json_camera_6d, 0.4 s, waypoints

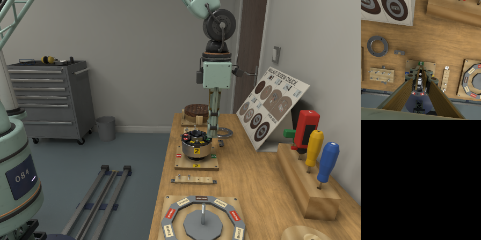R 112 38 780, 0 93 37, -6 37 -93, 9. Camera 432, 0 -93 -38
{"arm": {"position": [0.112, 0.038, 0.780], "rotation": [0.998, 0.024, -0.059, -0.064, 0.374, -0.925], "gripper": 0.009}}

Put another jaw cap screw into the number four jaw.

{"arm": {"position": [0.112, 0.029, 0.777], "rotation": [0.998, 0.022, -0.061, -0.064, 0.374, -0.925], "gripper": 0.021}}
